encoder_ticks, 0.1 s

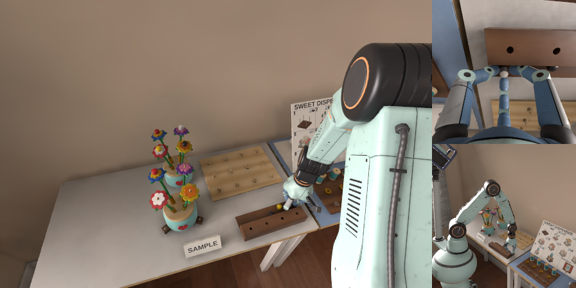R joints 28 32 123 13 18 -102, 336 -189 825, 1 1 -100, 46 89 1, 21, tips 0 -18 146, 17 10 146, -15 9 146. Torso joints 281. Base. Head -16 46. Camera 50 187 1533, 67 -19 -72, -28 -96 0
2363,2414,3452,2193,2253,884,21,0,-18,146,17,10,146,-15,9,146,281,0,0,2048,1864,2569

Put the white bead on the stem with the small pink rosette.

2361,2421,3451,2198,2246,881,13,0,-15,146,14,8,146,-12,7,146,281,0,0,2048,1864,2568
